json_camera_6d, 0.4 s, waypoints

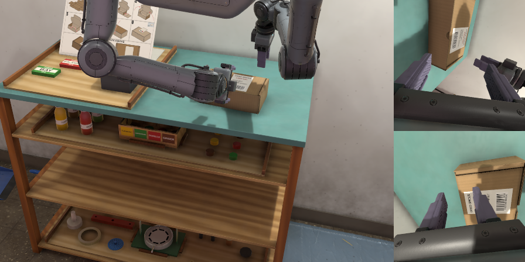R 239 -258 1672, 4 70 72, -33 69 -65, 46. L 102 -155 1520, 29 -11 95, 16 -97 -16, 93. Base. Camera 860, 2 -83 -55
{"right": {"position": [0.239, -0.258, 1.672], "rotation": [0.942, 0.210, -0.263, -0.333, 0.687, -0.646], "gripper": 0.046}, "left": {"position": [0.102, -0.155, 1.520], "rotation": [-0.942, -0.202, 0.267, 0.164, -0.974, -0.159], "gripper": 0.093}, "base": [0.000, 0.000, 0.000]}

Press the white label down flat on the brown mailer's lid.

{"right": {"position": [0.296, -0.262, 1.645], "rotation": [0.943, 0.203, -0.264, -0.330, 0.676, -0.658], "gripper": 0.094}, "left": {"position": [0.101, -0.155, 1.520], "rotation": [-0.942, -0.202, 0.267, 0.164, -0.974, -0.159], "gripper": 0.093}, "base": [0.000, 0.000, 0.000]}
